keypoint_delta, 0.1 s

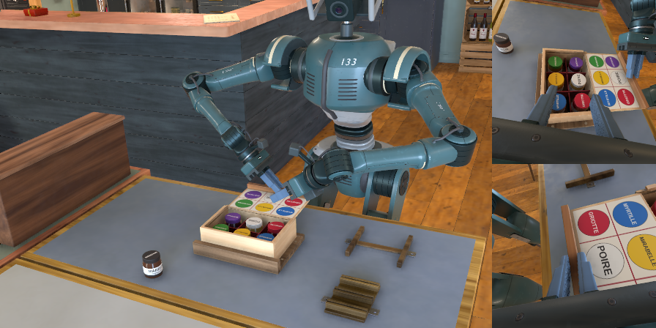R 60 748 1524, 63 71 -32, -46 1 -89, 12. L 60 639 1265, -60 60 54, 67 0 74, 50. Base. Camera 840, -2 40 92, 100 5 0

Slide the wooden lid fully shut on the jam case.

R497502495494500488505500510 L500500500
